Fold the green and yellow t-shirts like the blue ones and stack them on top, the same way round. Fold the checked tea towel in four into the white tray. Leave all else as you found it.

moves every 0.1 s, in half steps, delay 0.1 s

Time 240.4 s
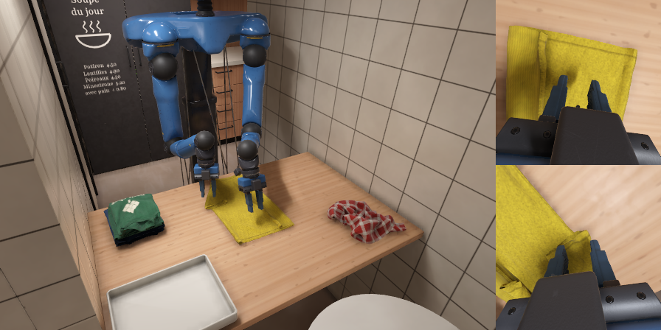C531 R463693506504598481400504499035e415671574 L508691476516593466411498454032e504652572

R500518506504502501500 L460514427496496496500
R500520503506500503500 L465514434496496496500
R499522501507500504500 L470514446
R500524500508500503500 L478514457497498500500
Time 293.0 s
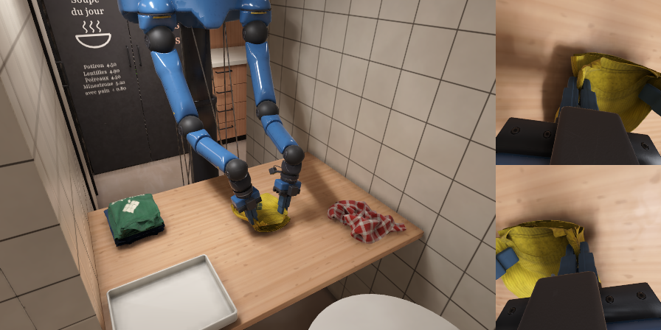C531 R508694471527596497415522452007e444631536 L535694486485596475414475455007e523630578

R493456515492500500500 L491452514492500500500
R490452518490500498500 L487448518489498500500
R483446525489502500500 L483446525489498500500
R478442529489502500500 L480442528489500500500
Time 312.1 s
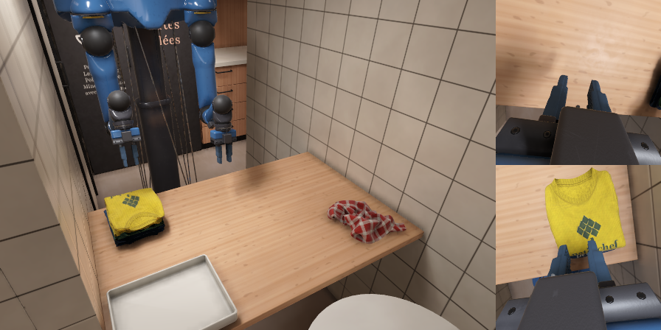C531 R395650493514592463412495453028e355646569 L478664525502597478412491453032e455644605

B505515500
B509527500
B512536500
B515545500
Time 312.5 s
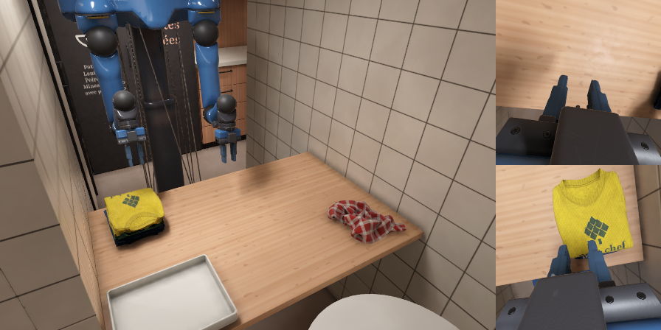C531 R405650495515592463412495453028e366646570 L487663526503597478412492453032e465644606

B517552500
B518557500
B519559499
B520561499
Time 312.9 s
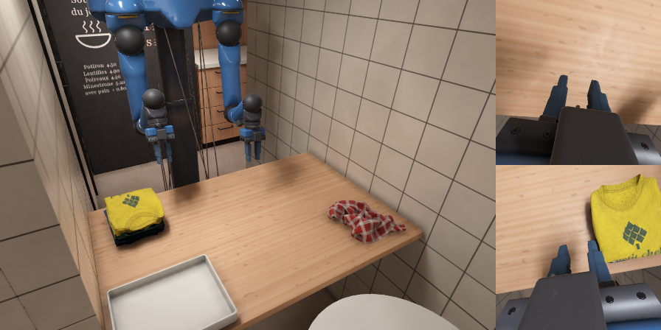C531 R431650500514592463412495453028e391646575 L514664531502597478412491453032e491644611

B521561500
B520559500
B518555500
B516550500
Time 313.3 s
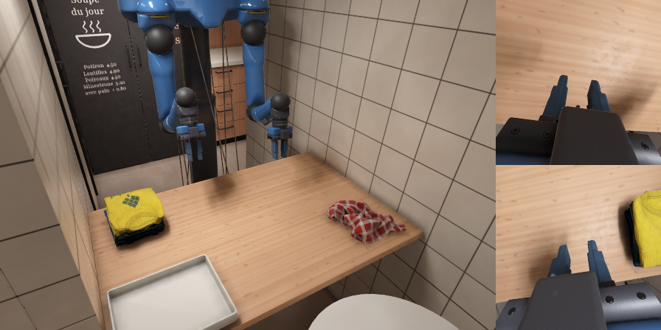C531 R459650505514592463412495453028e418646580 L542664536502597478412491453032e518644616

B514542500
B511533500
B508524500
B504513500
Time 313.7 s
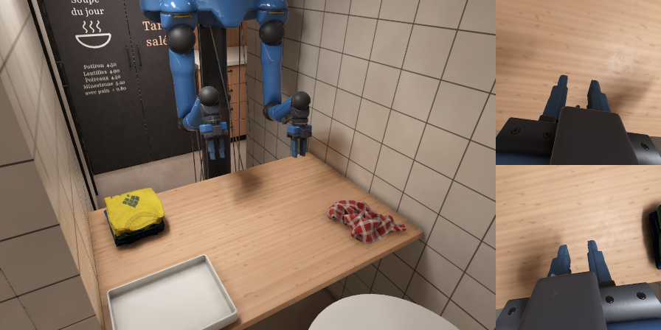C531 R476650508514592463412494453028e435646583 L558664539502597477412491453032e534644619

hold
hold
hold
hold
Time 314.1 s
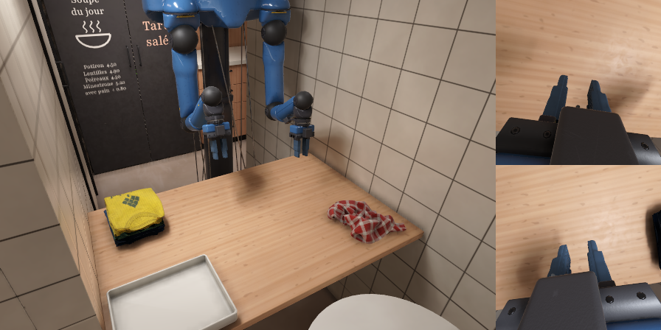C531 R475650508514592463412495453028e435646583 L558663539503597478412492453032e535644619

hold
hold
hold
hold
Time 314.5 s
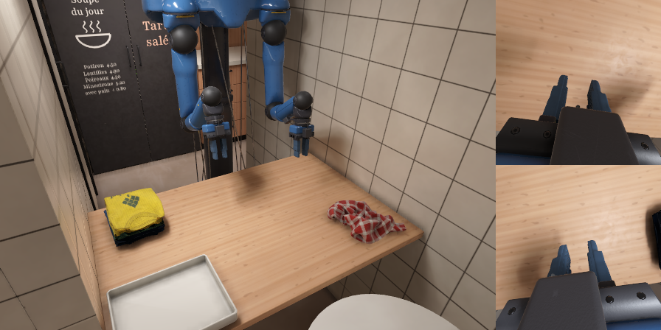C531 R476650508514592463412495453028e436646583 L559664539502597478412491453032e535644619

hold
R507500499500498500503 L503498494500500500497
R520502498500496500500 L512496489499500499500
R537506495501494499500 L524494479497500497497
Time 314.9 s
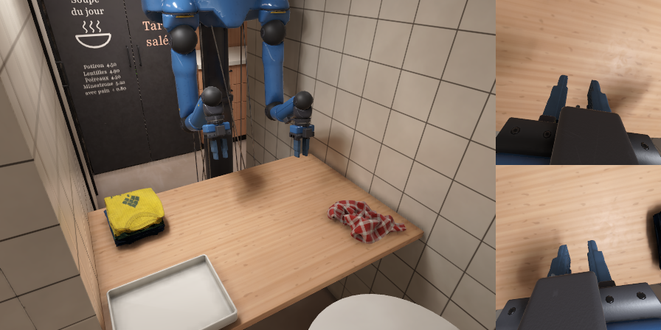C531 R477650508515592464412495452028e436646582 L559663538503597477412492453029e536644618

R552508494501490499500 L533494471497500497500
R567508491501486499503 L542492463499498496500
R577510490501484496500 L549490456497498494500
R585512490501484496500 L553488449494500494500
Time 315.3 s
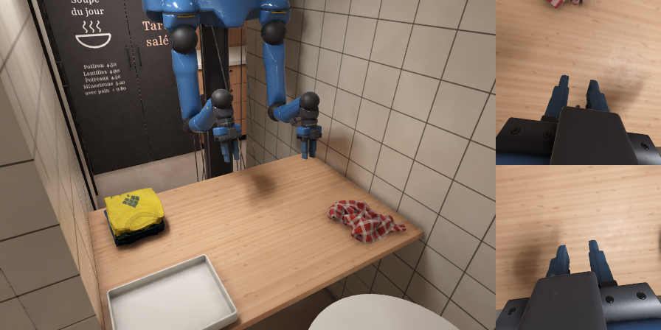C531 R492652506519592466417497444031e441645577 L568662530506597476412494453029e539642610

R592514492503482497500 L556486446494500494500
R596514491503480497500 L560486445496500493500
R599514488503480494500 L562486443495498491500
R598514489503480494500 L560486445495498491500
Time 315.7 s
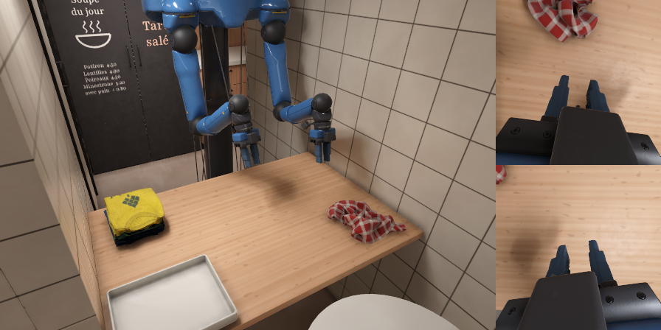C531 R513656504526592472426500433031e450643569 L581659517511595472412496453029e546637600

R595512489501480496500 L558486445495498491500
R586512489501482496500 L553486449494500494500
R579510490501484496500 L549486456494500494500
R568508493503486497500 L542488463
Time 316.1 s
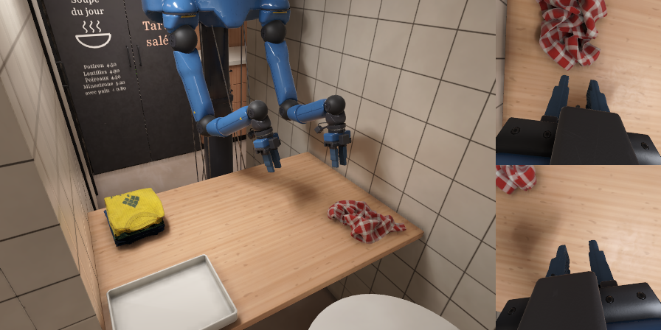C531 R532659501531592477436503423031e460640562 L594656506516594469412499452029e552631591

R555508494503488497500 L535492467496500496500
R538506497500492497500 L525494476
R523502498 L514496486
R510498499499498499500 L506496494499498499500
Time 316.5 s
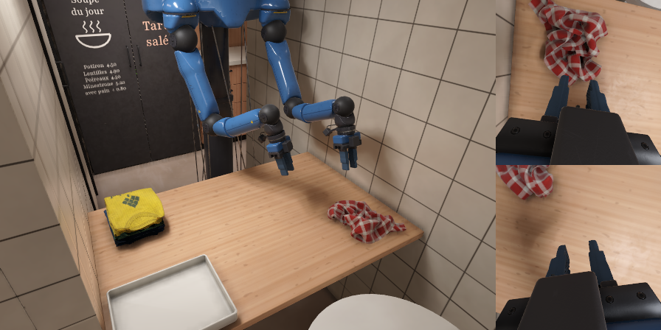C531 R542660500534592480441504419031e465637559 L600655500517593467412500452029e555627587

hold
R499500501
hold
hold
hold
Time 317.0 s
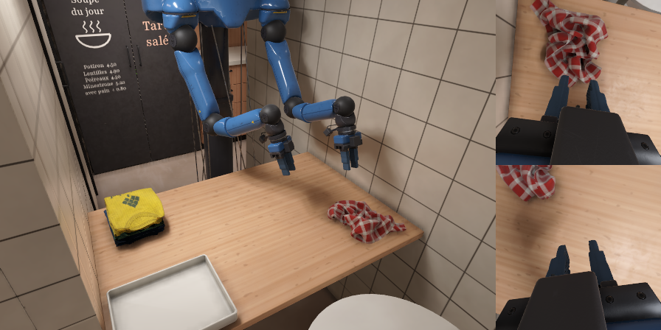C531 R542660500534592480441504419031e465637559 L600655500518593467413500452029e555627587

R501500501
L501498501
hold
hold
hold
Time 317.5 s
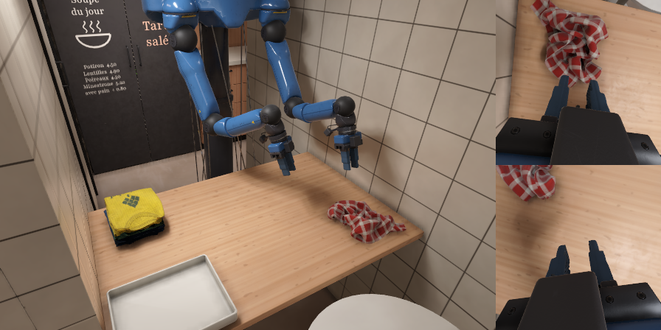C531 R542660500534592480441504419031e465637559 L600655500518593467412500452029e555627587

R500504500 L500504500
R500516500e501516499 L500516500e500516500
R500532500e501534499 L500532500e500534500
R500544500e501542499 L500544500e500544500
R500550500e499542501 L500550500e499544501
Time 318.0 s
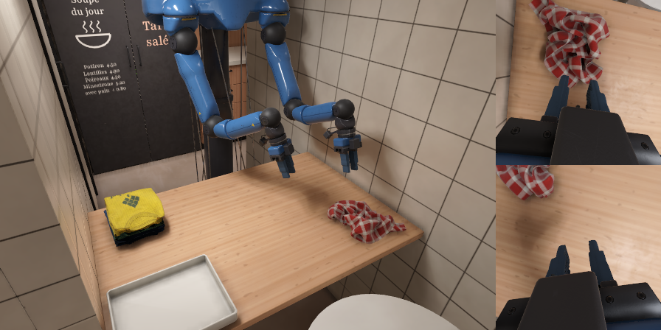C531 R542665500534592480441504419031e465643559 L600660500518593467412500452029e555634587

R500548500e499542501 L500548500e499542501
R500542500e500540500 L500542500e500542500
R500538500e501540499 L499538501e500540500
R499534501e501538499 L499536501e500540500
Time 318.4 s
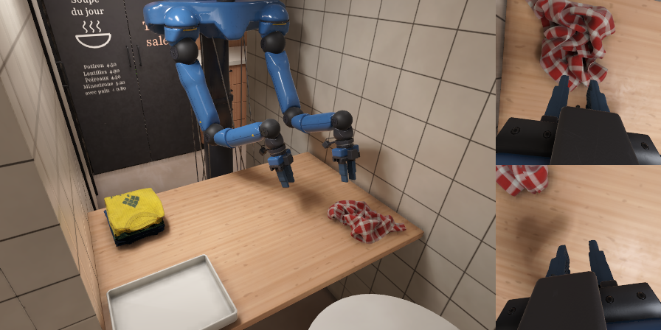C531 R542676500534592480441504419031e465652559 L600671500518593467413500452029e555643587

R500522500e504536496 L500524500e501536496
R500508500 L500508500
hold
hold
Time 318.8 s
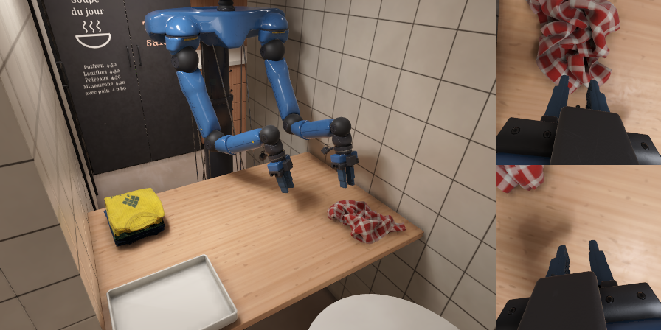C531 R542680500534592480441504419031e465657559 L600675500518593467412500452029e555647587

hold
hold
R507504499500496500500 L501500507500502500505
R514506497499490501500 L501498516500506500500
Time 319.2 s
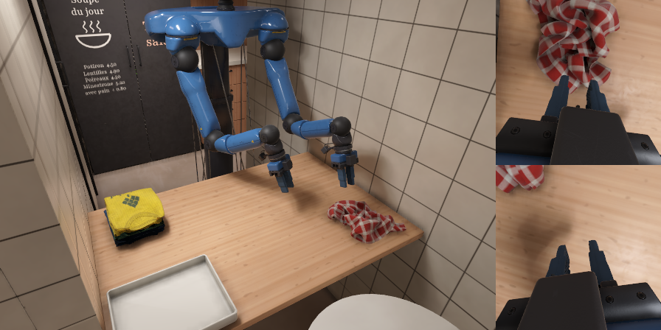C531 R542680500534592480442504419031e466657559 L600675501518593467412500452029e555648587

R523510495494484503500 L502494526499508501500
R531514492490478504500 L502490534499512501500
R537514492490474504500 L502488542499514501500
R543516492490472504500 L502488545497514503500
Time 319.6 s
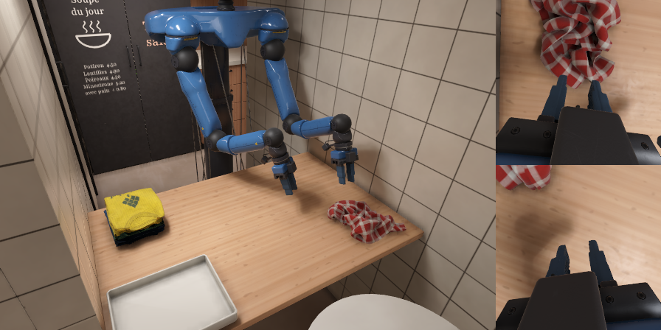C531 R548683499535592480454498411031e469655557 L600673507515592465409499459034e555651592

R544518491489470505500 L503488547496514501500
R541518491489470505500 L502488545497516500500
R541516491489470505500 L502488545499516501500
R541518491490470504500 L502488545499514501500
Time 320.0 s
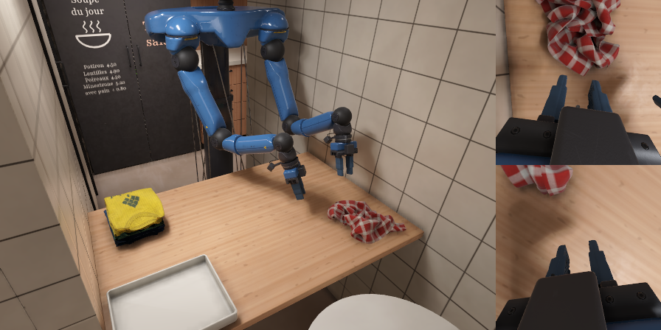C531 R558687497535592481475490404031e475651554 L601670517510592461405497470034e555654599

R541518491490470504500 L502488545499514501500
R541516491489470505500 L503488547497514503500
R538514491490472504500 L503490544497514503500
R534514492491476503500 L501490538499512501500
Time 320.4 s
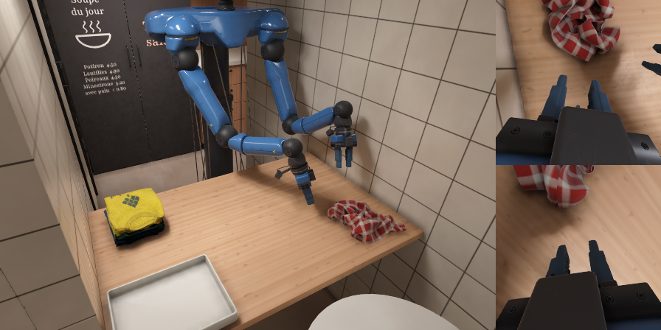C531 R567691494536592482499481402031e482646551 L601668527504591458402495480034e556656605

R526510495493482501500 L499492528499510501500
R516506496496490501500 L501496518
R507502499497496500500 L500498508501502501500
R501500499
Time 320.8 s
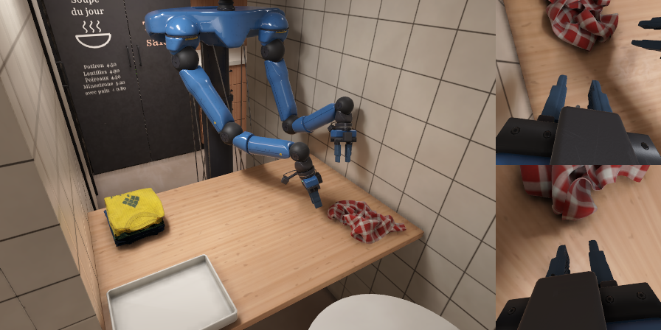C531 R572693493537591482510477403031e485643549 L602666533501590457401494486034e556657607

hold
hold
R489496503500500500505 L494506494500500500484
R474492505 L490514487
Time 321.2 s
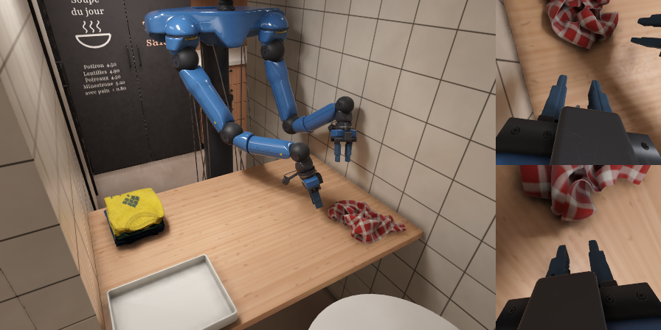C531 R572693493537591482510476403031e484644550 L602666533500591458401494486034e556657607

R457486505 L482526478
R441482504 L475534471
R428478506 L471542467
R419474508 L468546464
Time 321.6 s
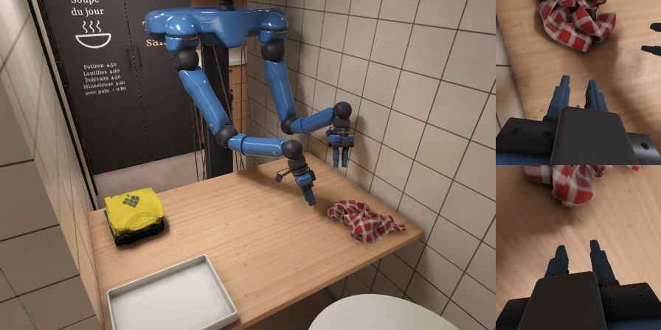C531 R561690494537591482510476403036e475651553 L598673527500591458401494486018e553658606

R416472508 L471544467
R416474508 L475540468
R422476506 L479540470496502501500
R429476504 L481540471490504501500
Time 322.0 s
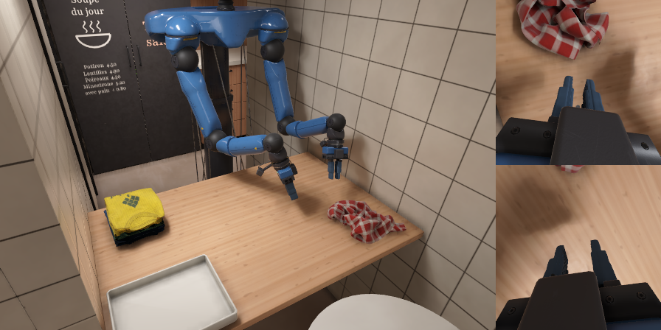C531 R543684496537591482510476403036e464657558 L591683520500591458401494486018e549659606

R436478503506500497500 L481540471486506503500
R441480504509502492500 L482540470480510505500
R441478502513504488500 L484540469477512508500
R442478500519506482500 L484538471476512507500
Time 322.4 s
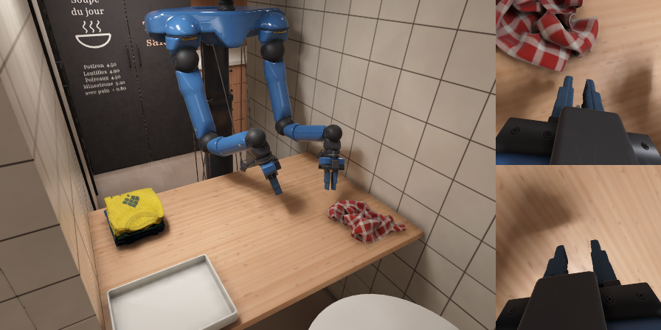C531 R529679497541590485508480402036e456660560 L587692513494585447401489494018e548660609

R448480500522506479500 L485534476477510505500
R453484500519506479500 L489528480479508507500
R466488499514506483500 L493518484483508505500
R480492500512504489500 L495512491489506503500
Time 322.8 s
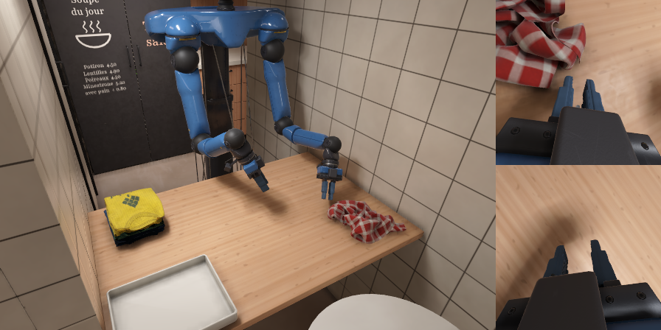C531 R518675497554584495502494400036e449662561 L584699508486575435401484503018e547661611

R492496500 L499506496
R497498500
hold
hold
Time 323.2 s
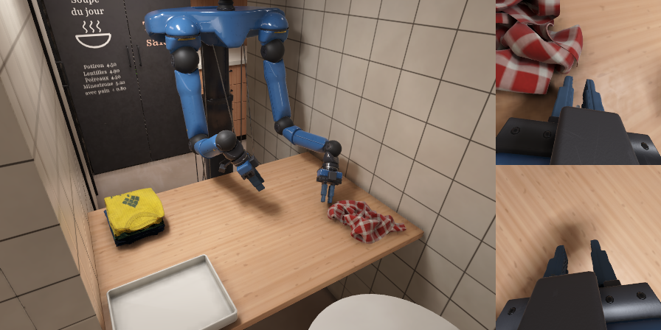C531 R516674497557582498500497400036e448662561 L584701507484572433402483506018e547661611

L497502497
L497504491
L496508484
L496510482
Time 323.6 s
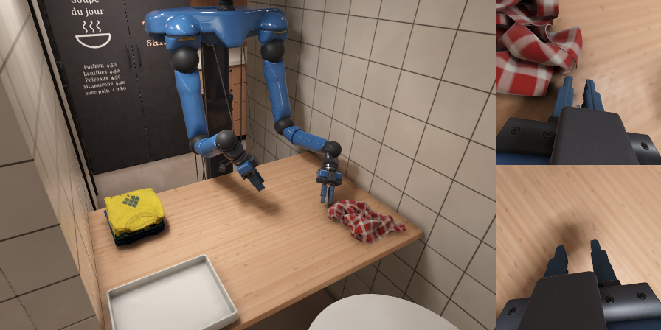C531 R516674497557582498500497400036e448662561 L583702505484572433402483506018e547660610

L496510482
L496508482
L498504483
L499502484
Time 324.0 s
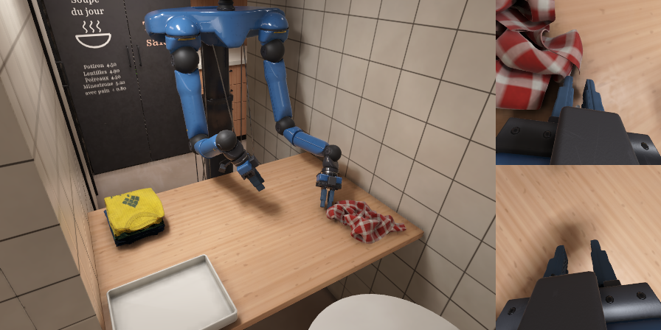C531 R516674497557582498500497400036e448662561 L583704501484572433402483506018e549659607

L497500486
L497502486
L499500484
L500500486
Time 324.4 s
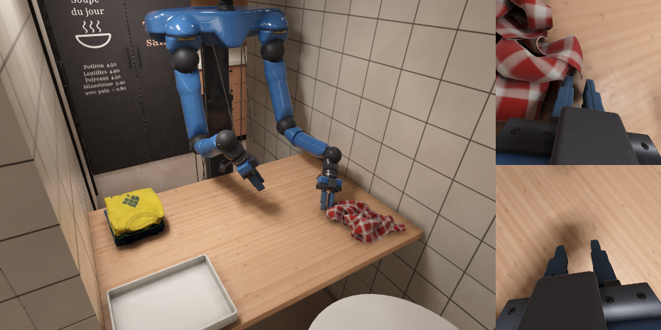C531 R516674497557582498500497400036e448662561 L582704497484572433402483506018e549658604

L500500492
L499500496
hold
hold
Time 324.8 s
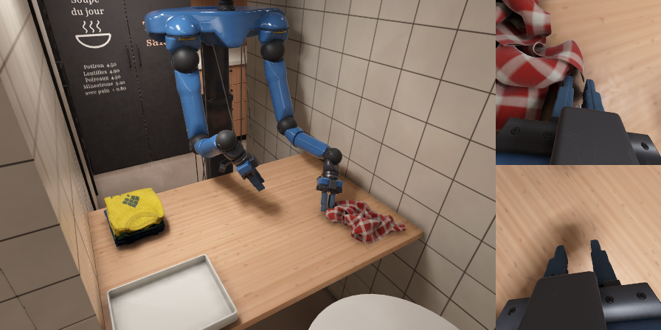C531 R516674497557582498500497400036e448662561 L582704496484572433402483506018e550658603

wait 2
L497498500499494501500
L494498500499488504500
L490500501500482506500
L486498503500476506500
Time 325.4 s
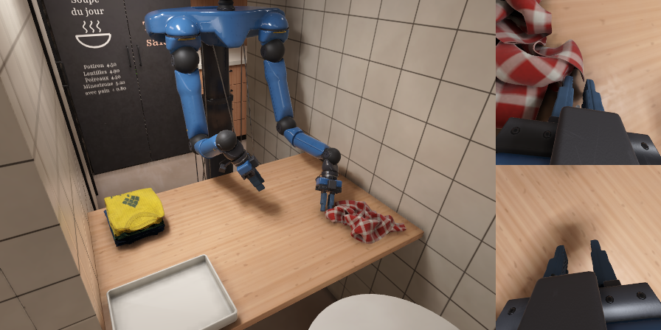C531 R516674497557582498500497400036e448662561 L582704496487572432402481499018e548659605

L487498501499478504500
L489498500499484504500
L493498496
L497502494
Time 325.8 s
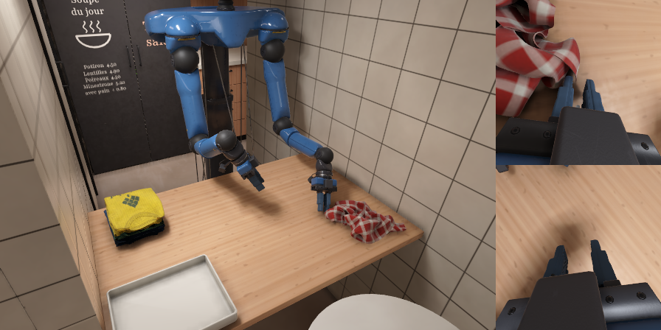C531 R516674497557582498500497400036e448662561 L579704496494571430404478486018e545660607

L499500490
L500500489
L502498487
L502498487
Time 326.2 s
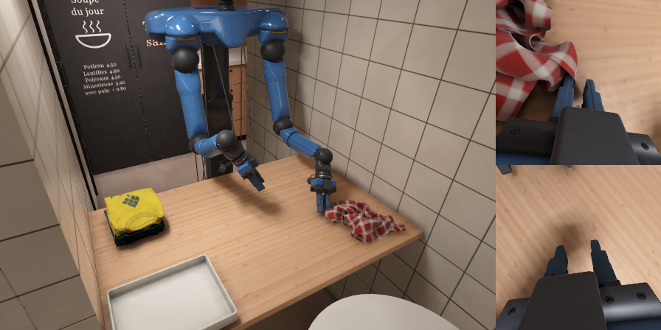C531 R516674497557582498500497400036e448662560 L579704494494571430404478486018e546659605

L502500490
hold
L500498497
hold
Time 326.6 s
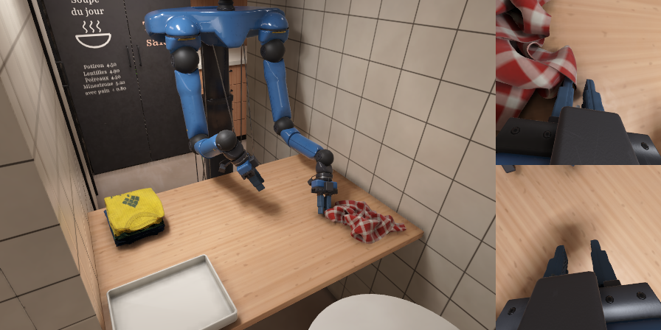C531 R516674497557582498500497400036e448662561 L579704492494571430404478486018e546659604

L500500500
hold
L500500500500500500482
L501498499
L503498497
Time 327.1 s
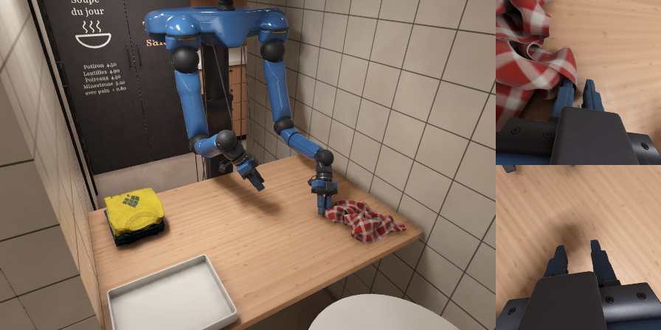C531 R516674497557582498500497400036e448662561 L579704491494571430404478486018e546659604

L503500494
L504500493
hold
hold
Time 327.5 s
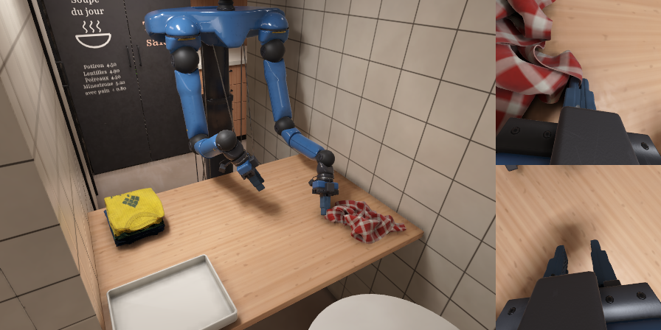C531 R516674497557582498500497400036e448662561 L580704490494571430404478486002e547658602

hold
hold
L501500501
hold
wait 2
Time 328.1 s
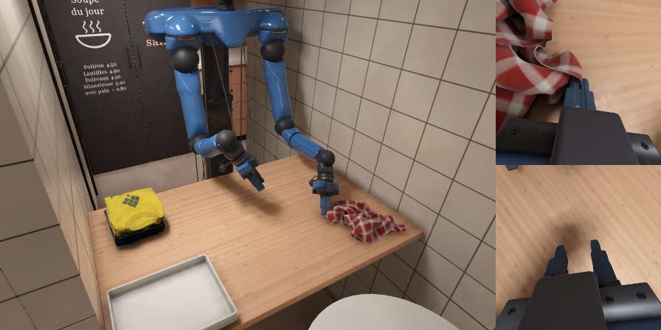C531 R516674497557582498500497400036e448662561 L580704490494571430404478486002e547658602

hold
R497500500 L499492501
R494498500 L499486501
R490496498 L497476503
R489496497 L496466504
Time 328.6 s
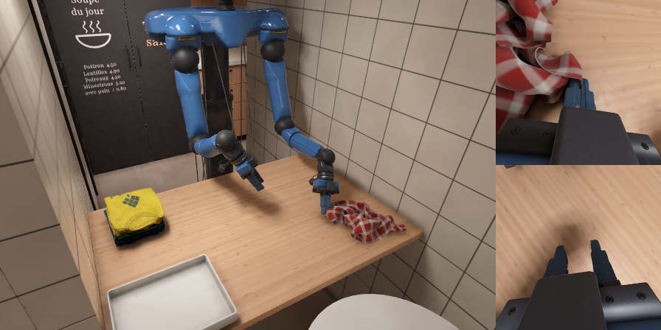C531 R515673497557582498500497400036e448662561 L580701491494571430404478486002e547658603

R486494497 L494460506
R483494497 L493454507
R482494498 L493450507
R482494498 L494450506501500499500
